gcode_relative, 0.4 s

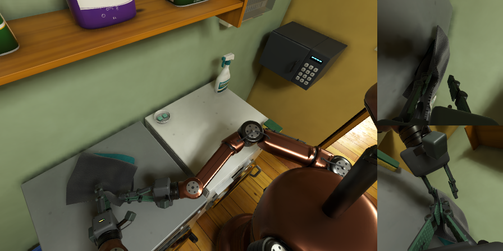R 609 496 108, 56 81 -16, 49 -17 85, 3. L 671 551 112, 91 -19 -38, 37 -7 93, 50. Camera 330 475 842, 42 -43 -80, -65 -76 7

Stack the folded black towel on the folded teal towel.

T1 G91 G1 X-0.5 Y-0.3 Z0.5 A-0.3 B0.1 C0.0 S0.0
T2 G91 G1 X23.0 Y17.4 Z-4.2 A0.0 B-0.6 C-0.1 S49.7
